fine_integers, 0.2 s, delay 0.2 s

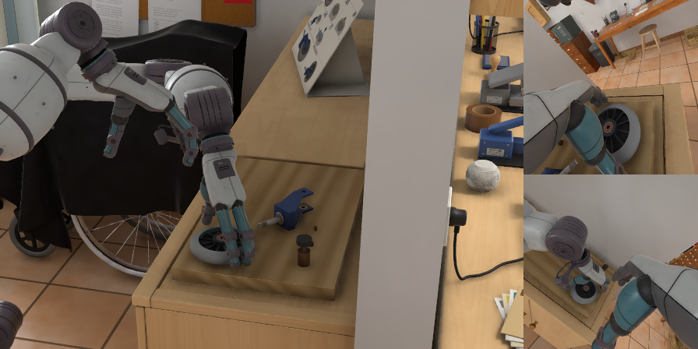R 647 -250 260, 0 0 -100, 100 0 0, 119, tips 21 -14 152, 30 130 154, 6 130 155. L 766 -199 53, -1 0 -100, -50 87 0, 119, tips 21 25 146, 30 -141 147, 6 -141 148. Camera 984 -1634 916, -9 89 -45, 100 10 0
64680,-25003,26028,22214,22206,6,11900,2126,-1354,15192,2996,12956,15362,573,13024,15452,76609,-19925,5326,8102,-30296,-45,11900,2122,2530,14569,2982,-14103,14678,610,-14145,14779

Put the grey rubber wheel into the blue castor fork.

64685,-25005,26014,22216,22201,1,11900,2125,-1353,15192,2996,12954,15362,572,13023,15453,76613,-19919,5126,8099,-30303,-44,11900,2139,2387,14538,2979,-13056,15229,612,-13086,15380
